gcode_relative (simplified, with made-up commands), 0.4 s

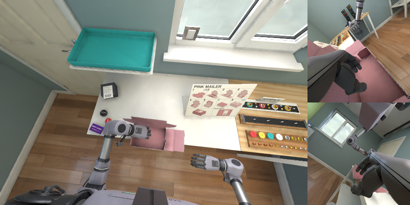R 131 -274 853, 0 70 -72, 0 72 70, 40, tips 15 19 124, 23 74 125, 5 74 125, -13 75 122, -34 75 109. L 255 87 898, 0 -2 -100, 0 100 -2, 40, tips 15 -19 125, 23 -74 125, 5 -74 125, -13 -74 121, -34 -75 109. Base. Head 7 69. Camera 215 7 1644, 36 4 -93, 12 -99 0

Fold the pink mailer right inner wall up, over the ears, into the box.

T1 G91 G1 X73.2 Y6.4 Z-19.9 A-1.3 B0.0 C-0.1 S39.8
T2 G91 G1 X-0.6 Y4.1 Z-52.3 A0.8 B-0.8 C0.0 S39.9
